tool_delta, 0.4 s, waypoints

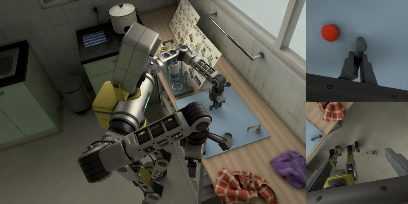R 55 679 368, 0 100 0, -26 0 -96, 110. L 256 1111 942, 0 100 0, 31 0 -95, 13. Base. Camera 1158, -9 74 67, 99 12 0

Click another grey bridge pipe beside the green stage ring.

R500500500 L477389394500500500487 B500500500
